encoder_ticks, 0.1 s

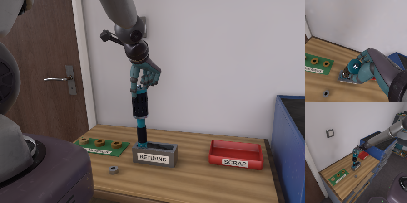R joints 4 31 1 107 45 5 -31, 599 8 263, 4 20 -98, 98 -21 0, 30, tips 15 15 124, 16 76 125, 6 44 66, -10 40 58, -21 40 53. Torso joints 787. Base. Camera -117 -279 466, 90 31 -30, 31 -95 -5
2096,2400,2059,3264,2565,2109,1692,30,15,15,124,16,76,125,6,44,66,-10,40,58,-21,40,53,787,0,0,2048

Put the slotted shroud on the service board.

2026,2365,1973,3257,2544,2164,1738,15,16,30,122,17,61,123,6,44,63,-10,41,57,-21,41,52,787,0,0,2048
